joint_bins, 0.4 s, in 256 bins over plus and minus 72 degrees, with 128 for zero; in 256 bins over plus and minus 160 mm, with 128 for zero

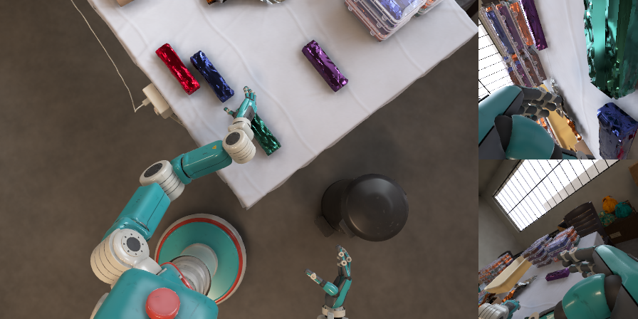R joints 23 63 -15 125 -74 19 -125, 355 -98 246, 4 100 0, 100 -4 2, 63, tips 10 -8 81, 14 69 82, 3 70 83, -8 70 80, -19 69 68. L joints 38 27 -19 89 -17 -82 -8, 439 300 72, -3 79 -61, -100 0 6, 57, tips 10 2 82, 14 -64 83, 3 -64 83, -8 -64 80, -18 -64 70. Torso joints 279. Camera 295 92 1003, 6 9 -99, 80 -60 -1

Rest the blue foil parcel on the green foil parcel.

128 128 128 128 128 128 128 255 128 128 128 128 128 128 128 128 128 128 128 128 128 128 128 122 143 139 118 142 148 123 228 128 128 128 128 128 128 128 128 128 128 128 128 128 128 128 128
